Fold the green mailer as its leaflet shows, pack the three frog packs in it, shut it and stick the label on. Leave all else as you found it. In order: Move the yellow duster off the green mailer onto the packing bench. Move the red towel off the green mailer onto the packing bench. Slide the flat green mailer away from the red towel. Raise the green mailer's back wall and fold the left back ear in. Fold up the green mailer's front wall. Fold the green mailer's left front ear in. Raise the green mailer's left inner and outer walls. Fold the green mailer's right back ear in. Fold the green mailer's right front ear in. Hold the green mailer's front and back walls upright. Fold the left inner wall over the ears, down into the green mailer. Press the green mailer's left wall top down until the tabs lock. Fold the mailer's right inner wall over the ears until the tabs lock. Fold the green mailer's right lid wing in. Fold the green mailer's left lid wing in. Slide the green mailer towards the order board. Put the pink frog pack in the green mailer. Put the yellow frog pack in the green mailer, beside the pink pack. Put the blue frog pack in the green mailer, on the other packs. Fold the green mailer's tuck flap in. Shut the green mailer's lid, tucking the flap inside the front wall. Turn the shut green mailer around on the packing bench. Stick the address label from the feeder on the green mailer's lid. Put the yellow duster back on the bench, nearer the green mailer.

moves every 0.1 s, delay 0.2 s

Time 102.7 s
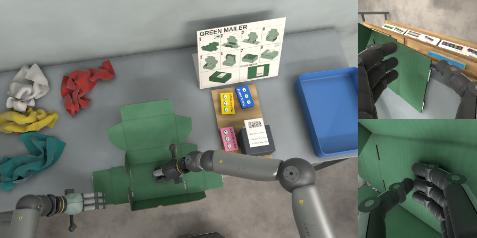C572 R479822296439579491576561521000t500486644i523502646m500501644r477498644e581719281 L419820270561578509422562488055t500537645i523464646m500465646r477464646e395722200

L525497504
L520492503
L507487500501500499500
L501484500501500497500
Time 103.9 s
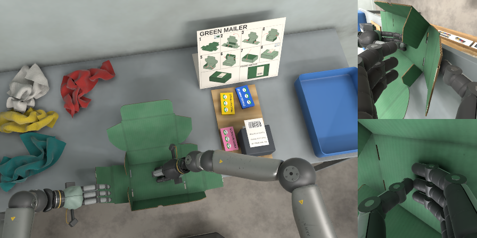C572 R479822296439579491576561521000t500486644i523502646m500501644r477498644e581719281 L430796275580558513442581491057t500539645i523464646m500465646r477464646e394720198

L525481507502500486500
L527484507502500486500t500497500
L528485508503500486500
L530491508502500489500
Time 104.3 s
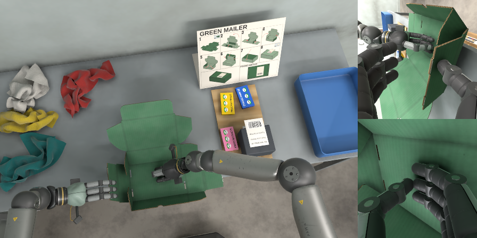C572 R479822296439579491576561521000t500486643i523502646m500501644r477498644e581719281 L438786278589543514458590493056t500538645i523464646m500465646r477464646e394721197

L534497510501500492500
L535500511501499493500
L534503511502499493500
L533509510502499495500
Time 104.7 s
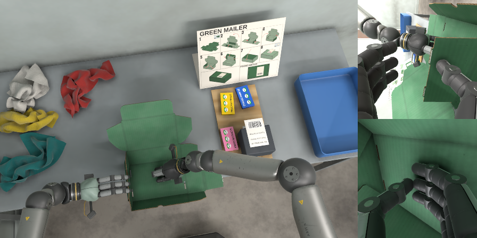C572 R479822296439579491576561521000t500486643i523502646m500501644r477498644e581719281 L453782282595526514474597496054t500537645i523464646m500465646r477464646e395727197

L532516510501500497500
L531518510500500497500t500501500
L530518509
L519511505500499499500
